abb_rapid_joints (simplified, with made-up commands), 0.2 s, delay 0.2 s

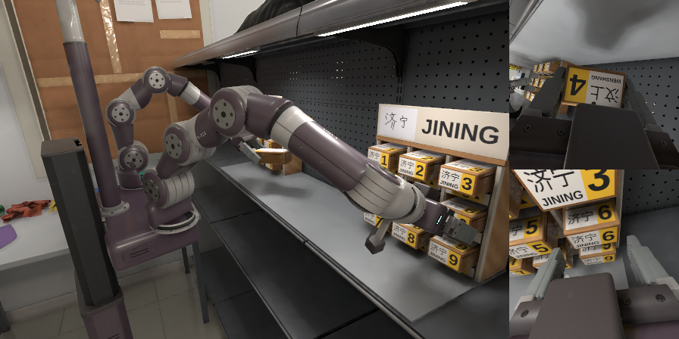R joints 70 41 11 70 -107 -51 73, 421 -691 130, 84 -14 -52, -17 -98 -1, 85. L joints -12 -4 45 91 -106 -41 -106, 466 -42 128, 30 -71 -64, 89 45 -7, 73. Torso joints 802. Base. Camera -143 -903 423, 53 79 -31, 82 -57 -6
T_ROB_R: MoveAbsJ [69.9,40.5,11.4,69.6,-106.5,-50.6,73.4], v10, fine, tool0;
T_ROB_R: g_MoveTo 85.2;
T_ROB_L: MoveAbsJ [-11.9,-4.3,45.2,90.7,-106.2,-40.9,-106.1], v10, fine, tool0;
T_ROB_L: g_MoveTo 73.2;
Set_torso [802.1];
Set_base [0.0,0.0,0.0];

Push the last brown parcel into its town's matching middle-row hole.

T_ROB_R: MoveAbsJ [69.8,40.6,11.4,69.6,-106.5,-50.4,73.5], v10, fine, tool0;
T_ROB_L: MoveAbsJ [0.9,-19.3,37.4,109.4,-102.1,-37.0,-104.6], v400, fine, tool0;
T_ROB_L: g_MoveTo 69.5;
Set_base [-0.1,0.0,0.0];
